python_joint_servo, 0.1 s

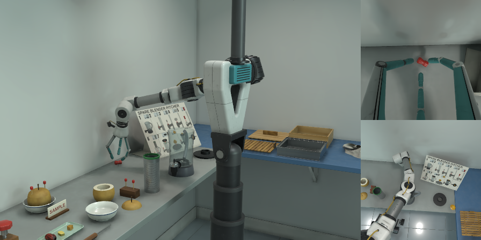R joints 71 17 -83 42 -122 64 -36, 774 -158 52, 33 -15 -93, -40 -92 0, 46, tips 0 -29 200, 26 15 200, -26 15 200. Torso joints 465. Base. Camera -773 1389 716, 58 -79 -21, -81 -59 0
arm.servo_j([1.234, 0.299, -1.444, 0.727, -2.124, 1.111, -0.620])
arm.gripper.move(0.046)
arm.move_thumb(0.000, -0.029, 0.200)
arm.move_index(0.026, 0.015, 0.200)
arm.move_middle(-0.026, 0.015, 0.200)
torso.move(0.465)
base.move(0.000, 0.000, 0.000)

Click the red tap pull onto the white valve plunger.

arm.servo_j([1.230, 0.298, -1.446, 0.723, -2.132, 1.093, -0.619])
